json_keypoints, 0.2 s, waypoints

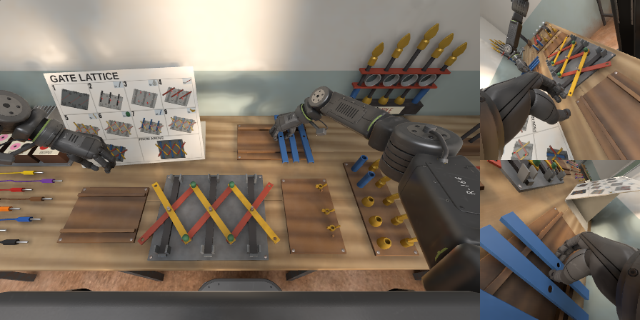R 628 -151 28, 17 1 -99, -3 100 1, 24, tips 13 21 105, 19 57 106, 5 58 105, -8 34 55, -18 33 50. L 413 362 150, 0 0 -100, 0 100 0, 20, tips 13 -23 104, 20 -56 105, 6 -56 105, -8 -34 56, -18 -33 50. Base. Head 0 55. Camera 126 1 597, 57 0 -82, 0 -100 0
{"right": {"points": [607.3, -152.6, 145.9, 628.5, -172.9, 27.5, 627.3, -129.3, 27.8], "thumb": [12.7, 21.3, 104.6], "index": [19.5, 57.2, 105.7], "middle": [5.4, 57.8, 105.2], "ring": [-8.1, 34.2, 55.0], "little": [-18.1, 33.0, 50.4]}, "left": {"points": [413.5, 361.8, 270.2, 413.4, 382.5, 150.3, 413.5, 342.2, 150.1], "thumb": [12.7, -23.1, 104.1], "index": [19.9, -55.8, 105.4], "middle": [5.7, -56.4, 105.3], "ring": [-8.4, -33.9, 55.8], "little": [-17.6, -33.2, 49.7]}, "base": [0.0, 0.0, 0.000], "head": [0.000, 0.959]}

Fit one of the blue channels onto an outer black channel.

{"right": {"points": [610.0, -151.3, 146.0, 631.0, -161.9, 27.8, 630.4, -139.5, 27.8], "thumb": [12.8, 27.8, 104.0], "index": [19.5, 51.1, 105.7], "middle": [5.5, 53.6, 105.2], "ring": [-8.1, 34.5, 54.0], "little": [-18.0, 33.0, 50.5]}, "left": {"points": [414.1, 361.4, 269.8, 414.2, 381.4, 149.8, 414.4, 341.9, 149.8], "index": [20.0, -54.8, 105.4], "middle": [5.7, -56.5, 105.3], "ring": [-8.4, -33.7, 54.9], "little": [-17.3, -33.2, 49.8]}, "base": [0.1, -0.2, 0.000]}
